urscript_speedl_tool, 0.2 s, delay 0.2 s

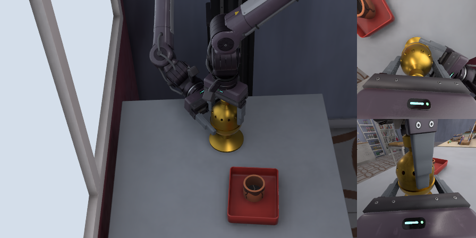R 50 1249 1118, 61 17 -78, -79 0 -62, 89. L 51 1212 1116, 0 100 0, -80 0 60, 84. Camera 2175, -5 74 67, 100 7 0

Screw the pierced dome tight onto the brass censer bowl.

speedl(in_tool([0.000, 0.000, 0.000, 0.00, 0.00, 0.00]), a=5) # right
rq_move(72) # right
speedl(in_tool([-0.002, -0.004, 0.001, 0.00, 0.00, 2.02]), a=5) # left
rq_move(75) # left
